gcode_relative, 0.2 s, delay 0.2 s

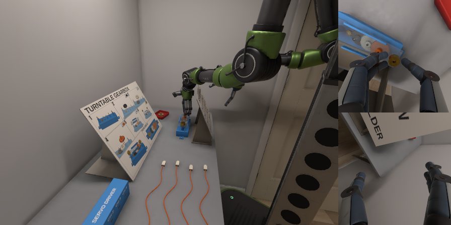R 357 -146 172, 68 19 -71, 68 18 71, 126, tips 0 -75 146, 12 74 147, -12 74 147. L 468 41 81, -1 0 -100, 79 -62 0, 28, tips 0 23 146, 12 -22 147, -12 -22 147. Base. Camera -22 749 443, 61 -69 -39, -75 -66 1

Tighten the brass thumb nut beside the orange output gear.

T2 G91 G1 X0.0 Y0.0 Z0.0 A0.0 B0.0 C0.0 S22.6
T2 M100 (thumb) 0.0 -4.8 0.2
T2 M100 (index) 0.0 6.2 0.0
T2 M100 (middle) 0.0 5.4 -0.5
